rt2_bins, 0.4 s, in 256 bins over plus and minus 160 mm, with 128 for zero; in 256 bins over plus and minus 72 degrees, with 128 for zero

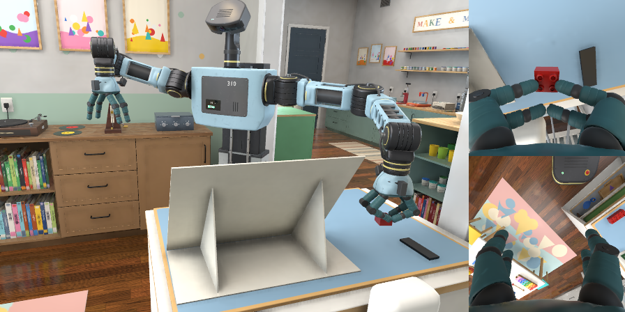R 426 -279 273, 0 0 -100, 0 100 0, 112, tips 19 -66 131, 19 66 131, -19 66 131, -19 -66 131. L 410 606 87, 1 1 -100, -41 91 0, 20, tips 19 18 109, 19 -18 109, -19 -9 105, -19 8 105. Base. Camera 1247 550 460, -88 -39 -27, -41 91 3

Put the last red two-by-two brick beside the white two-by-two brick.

0 128 128 128 128 128 128 0 128 128 128 128 128 128 128 128 128 128 128 128 103 77 137 128 128 77 244 128 127 128 128 129 127 128 128 128 128 128 128 128 128 128
